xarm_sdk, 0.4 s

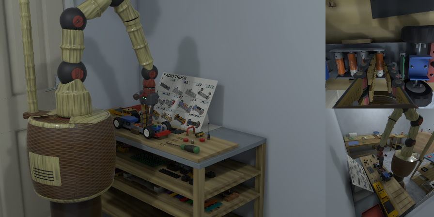R 395 -167 64, 3 9 -100, -32 -94 -9, 17. Camera -1469 -1260 697, 85 46 -25, 47 -88 -1
arm.set_servo_cartesian([394.8, -167.0, 63.6, -174.8, 0.1, -18.7])
arm.set_gripper_position(107)

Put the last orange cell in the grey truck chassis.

arm.set_servo_cartesian([395.1, -167.5, 73.4, -175.0, 0.2, -18.7])
arm.set_gripper_position(112)
